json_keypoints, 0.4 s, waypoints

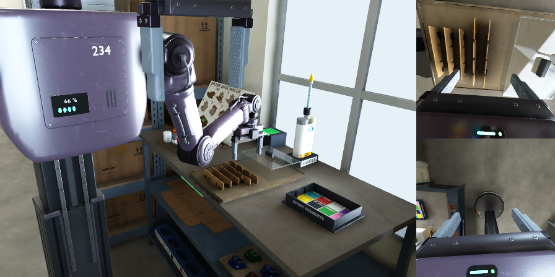R 443 27 540, 0 0 -100, 0 -100 0, 110. L -49 669 115, 0 0 -100, 17 98 0, 110. Base. Camera 730 -206 608, -71 61 -35, 65 76 1
{"right": {"points": [443.0, 27.2, 660.3, 442.7, 91.9, 540.2, 442.8, -38.1, 540.4]}, "left": {"points": [-48.4, 669.3, 234.7, -37.2, 733.3, 114.6, -59.9, 605.3, 114.7]}, "base": [0.0, 0.0, 0.000]}

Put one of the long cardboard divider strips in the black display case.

{"right": {"points": [442.6, 27.1, 660.4, 442.4, 92.0, 540.3, 442.5, -38.0, 540.5]}, "left": {"points": [-48.5, 669.5, 218.9, -40.8, 714.7, 98.8, -56.9, 623.6, 99.1]}, "base": [-0.2, 0.2, 0.001]}
